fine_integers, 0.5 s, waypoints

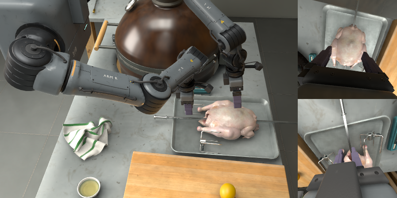R 449 102 103, 11 0 -99, 1 100 0, 27. L 636 128 168, 19 0 -98, 0 -100 0, 94. Base. Camera 425 -831 1102, -11 70 -71, 99 11 -4
44908,10208,10301,208,30267,61,2679,63580,12778,16774,31240,-38,2934,9376,0,0,0

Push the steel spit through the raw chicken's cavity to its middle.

40994,8188,15477,191,30278,-22,2957,63532,14049,20113,31254,-41,2844,9400,-3,-1,0
